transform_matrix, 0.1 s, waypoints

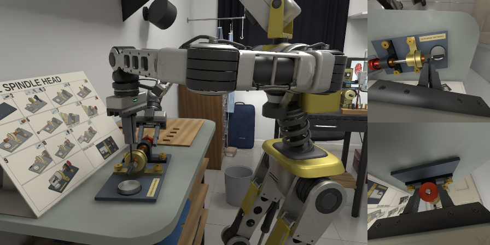R 452 -99 924, 17 74 -65, -98 21 -2, 43. L 493 93 1003, 0 0 -100, 54 84 0, 4. Base. Camera 434 789 1229, -12 -96 -26, -99 13 -2
right matrix: -0.121 -0.978 0.171 0.452 -0.643 0.209 0.737 -0.099 -0.756 -0.021 -0.654 0.924; gripper: 0.043
left matrix: -0.843 0.538 0.003 0.493 0.538 0.843 0.001 0.093 -0.002 0.003 -1.000 1.003; gripper: 0.004
base: 0.000 0.000 0.000

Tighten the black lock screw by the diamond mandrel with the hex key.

right matrix: -0.119 -0.979 0.168 0.452 -0.642 0.205 0.739 -0.100 -0.758 -0.020 -0.652 0.924; gripper: 0.033
left matrix: -0.775 0.631 -0.001 0.493 0.631 0.775 0.005 0.093 0.004 0.004 -1.000 1.002; gripper: 0.000
